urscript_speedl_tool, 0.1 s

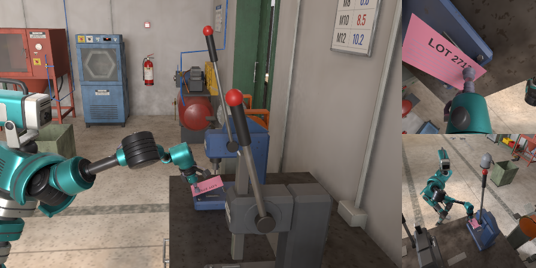R -2 629 1098, 33 94 12, -42 26 -87, 0. Camera 693, 1 33 94, 100 -2 0

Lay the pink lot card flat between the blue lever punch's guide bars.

speedl(in_tool([-0.043, -0.055, 0.000, 0.10, 0.05, 0.13]), a=5)
rq_move(255)
